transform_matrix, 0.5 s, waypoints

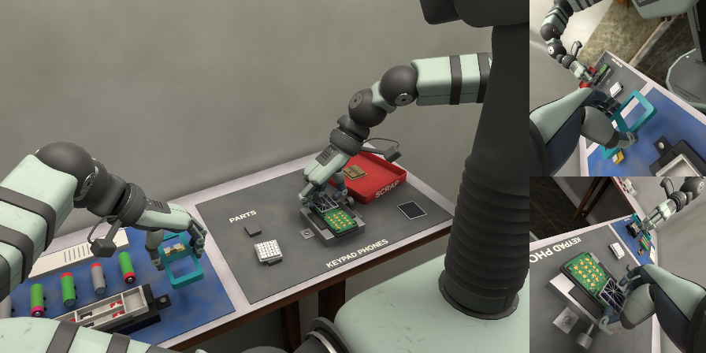R 450 -73 32, 0 3 -100, 1 100 3, 26, tips 13 12 91, 13 66 91, 5 37 62, -8 34 55. L 403 223 79, 0 1 -100, 0 100 1, 46, tips 13 -9 105, 17 -67 105, 3 -68 106, -11 -68 102. Base. Camera -126 277 569, 76 -31 -57, -43 -90 -8
right matrix: -1.000 0.014 0.004 0.450 0.014 1.000 0.028 -0.073 -0.004 0.028 -1.000 0.032; gripper: 0.026; thumb: 0.013 0.012 0.091; index: 0.013 0.066 0.091; middle: 0.005 0.037 0.062; ring: -0.008 0.034 0.055
left matrix: -1.000 0.002 -0.004 0.403 0.002 1.000 0.005 0.223 0.004 0.005 -1.000 0.079; gripper: 0.046; thumb: 0.013 -0.009 0.105; index: 0.017 -0.067 0.105; middle: 0.003 -0.068 0.106; ring: -0.011 -0.068 0.102
base: 0.000 0.000 0.000

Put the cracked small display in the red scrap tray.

right matrix: -1.000 0.014 0.005 0.450 0.014 0.999 0.029 -0.072 -0.004 0.029 -1.000 0.033; gripper: 0.013; thumb: 0.014 0.023 0.091; index: 0.014 0.059 0.091
left matrix: -1.000 0.002 -0.004 0.402 0.002 1.000 0.005 0.223 0.004 0.005 -1.000 0.079; gripper: 0.031; thumb: 0.012 -0.024 0.103; index: 0.017 -0.060 0.105; middle: 0.004 -0.062 0.105; ring: -0.010 -0.066 0.102
